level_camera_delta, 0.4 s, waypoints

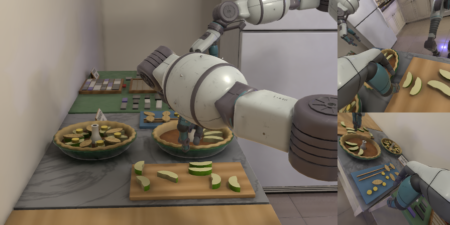R 129 369 1618, 0 100 0, -84 0 -54, 27, tips 21 25 153, 22 91 155, 9 55 93. L 59 435 1101, 0 100 1, -54 1 -84, 18, tips 21 -31 153, 22 -85 155, 9 -54 93. Camera 513, 0 30 95, 100 0 0

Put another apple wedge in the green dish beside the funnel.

R500500500500500500499t500500500i500500500m500500500 L442518410499513500501t500500500i500500500m500501500
